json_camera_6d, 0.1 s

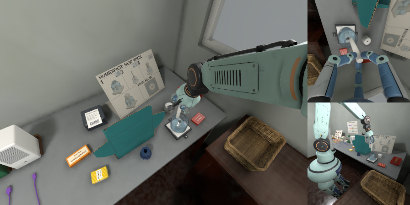R 126 6 598, -6 32 94, -13 -94 32, 13, tips 0 -14 146, 13 7 147, -14 8 146. Base. Head 17 50. Camera 720, 0 -64 -77
{"arm": {"position": [0.126, 0.006, 0.598], "rotation": [-0.990, 0.103, -0.094, -0.128, -0.940, 0.316], "gripper": 0.013, "thumb": [0.000, -0.014, 0.146], "index": [0.013, 0.007, 0.147], "middle": [-0.014, 0.008, 0.146]}, "base": [0.000, 0.000, 0.000], "head": [0.291, 0.874]}

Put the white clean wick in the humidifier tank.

{"arm": {"position": [0.146, -0.007, 0.609], "rotation": [-0.994, 0.083, -0.065, -0.099, -0.945, 0.311], "gripper": 0.000, "thumb": [0.000, -0.006, 0.143], "index": [0.002, 0.001, 0.141], "middle": [-0.003, 0.002, 0.141]}, "base": [0.000, 0.000, 0.000], "head": [0.291, 0.874]}
